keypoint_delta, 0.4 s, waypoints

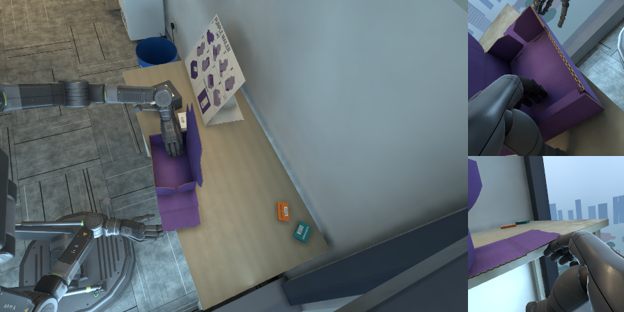R -135 1114 338, 75 50 44, 66 -48 -58, 73, tips 15 3 125, 21 91 126, 4 91 125, -13 92 122, -27 90 109. L -125 1063 657, 5 100 7, -28 -5 96, 84, tips 15 3 124, 21 -97 125, 4 -95 125, -13 -97 122, -27 -96 107. Base. Camera 1862, 12 86 50, 99 -14 0

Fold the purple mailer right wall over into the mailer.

R504432500475519499495516511t500500500i500501500m500501500r500500500l499504498 L500518493492493517495506507t500499500i501497500m499492501r500500500l500499500 B500500500
